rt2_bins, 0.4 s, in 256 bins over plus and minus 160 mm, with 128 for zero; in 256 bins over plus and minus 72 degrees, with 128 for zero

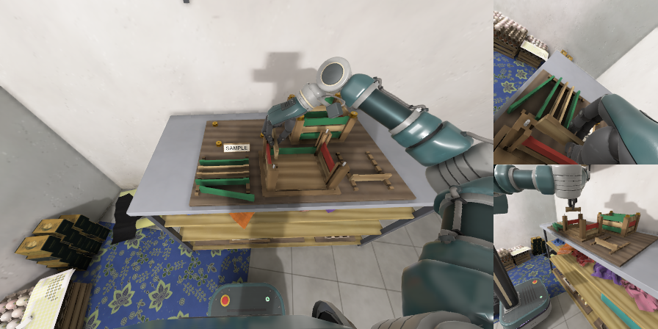R 519 -123 999, 1 7 -100, 4 100 7, 3, tips 15 38 124, 23 56 125, 6 56 125, -10 42 56, -22 42 51. Base. Camera 130 -28 1360, 63 0 -78, -2 -100 -2

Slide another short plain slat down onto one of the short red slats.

0 128 135 120 128 128 132 255 128 128 128 128 128 128 128 128 128 128 128 128 128 128 128 128 128 128
